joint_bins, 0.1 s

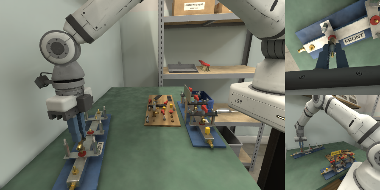R joints 1 55 72 0 53 27, 728 -9 98, 0 0 -100, -47 -89 0, 12. Torso joints 601. Base. Camera 643 373 320, -23 -92 -31, -97 25 -3

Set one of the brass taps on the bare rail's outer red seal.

128 129 128 128 127 128 0 128 128 128 128
